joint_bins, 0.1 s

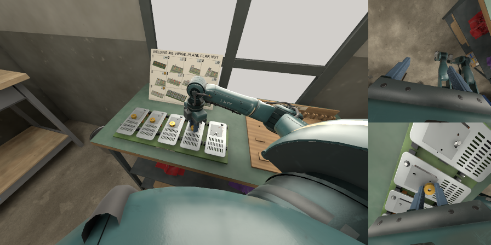R joints 50 48 -52 108 -113 104 137, 433 -239 53, 0 0 -100, -100 -3 0, 25. L joints 138 83 -120 130 -75 99 44, 309 331 209, 0 0 -100, -5 -100 0, 94. Torso joints 373. Base. Head -25 46. Camera 102 -34 482, 63 -30 -72, -43 -90 0

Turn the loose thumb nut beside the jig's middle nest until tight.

128 128 128 128 128 128 129 31 128 128 128 128 128 128 128 219 128 128 128 128 128 128
